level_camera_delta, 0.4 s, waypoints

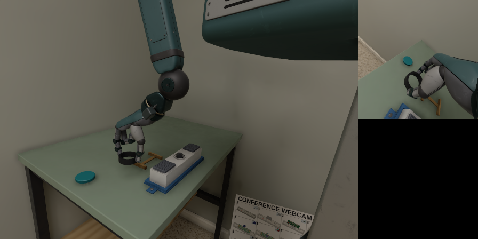R -126 239 465, -3 100 -6, -90 0 43, 32, tips 15 13 124, 15 75 126, 6 45 63. Base. Camera 1133, 2 26 96, 100 -8 0

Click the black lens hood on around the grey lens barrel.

R580501553500527499485t500508499i501493499m500500502 B500500500
